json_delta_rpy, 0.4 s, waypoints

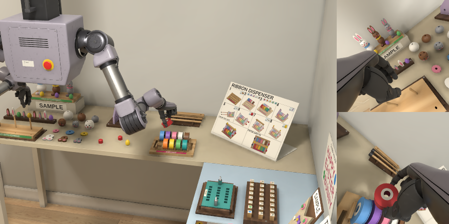R 378 -439 920, 11 -20 -97, 97 -21 15, 31, tips 13 14 124, 23 75 125, 5 44 64, -12 42 56, -28 39 52. L 312 323 975, 0 0 -100, -100 0 0, 20, tips 15 -30 125, 22 -65 126, 5 -64 125, -11 -40 67, -27 -37 59. Base. Camera -1583 -865 1849, 90 19 -40, 21 -98 0

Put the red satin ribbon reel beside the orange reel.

{"right": {"position": {"x": -43.8, "y": 7.0, "z": 4.6}, "rotation": {"roll": -17.8, "pitch": -1.1, "yaw": 0.2}, "grip": 0.16, "thumb": {"thumb_x": 6.3, "thumb_y": 35.2, "thumb_z": -9.1}, "index": {"index_x": -2.9, "index_y": -34.4, "index_z": -11.9}, "middle": {"middle_x": 0.0, "middle_y": -0.1, "middle_z": -0.1}, "ring": {"ring_x": 0.1, "ring_y": 0.0, "ring_z": -0.1}, "little": {"little_x": 0.2, "little_y": 0.0, "little_z": -0.1}}, "left": {"position": {"x": 0.2, "y": 0.2, "z": 0.1}, "thumb": {"thumb_x": 0.1, "thumb_y": 0.1, "thumb_z": 0.0}, "index": {"index_x": 0.0, "index_y": 0.5, "index_z": 0.2}, "middle": {"middle_x": 0.0, "middle_y": 0.5, "middle_z": 0.2}, "ring": {"ring_x": 0.0, "ring_y": -0.7, "ring_z": -0.5}, "little": {"little_x": 0.3, "little_y": -0.1, "little_z": -0.1}}, "base": {"forward": -0.1, "left": -0.1, "turn_left": 0.0}}
